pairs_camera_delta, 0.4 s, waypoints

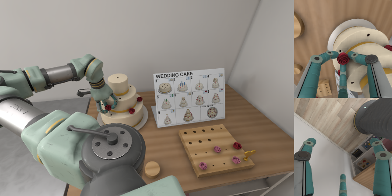R 462 380 -82, 0 80 60, -34 -57 75, 142, tips 0 -82 147, 71 41 147, -71 41 147. L -192 46 690, 7 68 73, -64 -53 56, 28, tips 0 22 146, 19 -11 146, -19 -10 146. Base. Head 70 37. Camera 612, 0 -80 -60

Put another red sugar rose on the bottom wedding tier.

R: position x=+0 y=+0 z=+0 rotation rx=+0.0 ry=+0.0 rz=+0.0 | L: position x=+6 y=+3 z=+2 rotation rx=-0.4 ry=+0.2 rz=+0.5 grip=-14 thumb thumb_x=+0 thumb_y=-7 thumb_z=-3 index index_x=-9 index_y=+5 index_z=-5 middle middle_x=+9 middle_y=+7 middle_z=-4 | base forward=+0 left=+0 turn_left=+0.0 | head pan=-0.1 tilt=+0.0
